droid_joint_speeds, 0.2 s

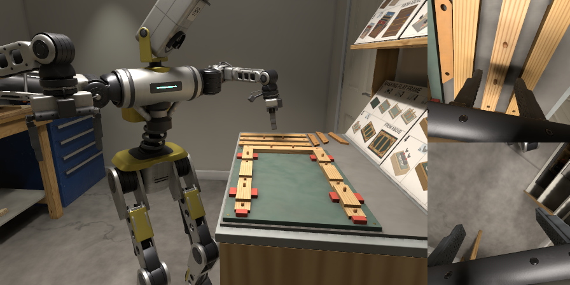R joints -12 100 32 124 -71 100 -140, 309 -348 1046, 0 0 -100, 0 100 0, 110. L joints 86 137 -87 135 87 -82 42, 152 490 939, 10 9 -99, -70 71 0, 51. Torso joints 387. Base. Camera 978 -452 1234, -77 57 -29, 60 80 -2

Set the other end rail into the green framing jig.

[0.00, 0.00, 0.00, 0.00, 0.00, 0.00, 0.00, 0.00, -0.05, -0.03, -0.47, -0.01, -0.34, 0.37, 0.06, 0.54, 0.000, 0.000, 0.000, 0.00]
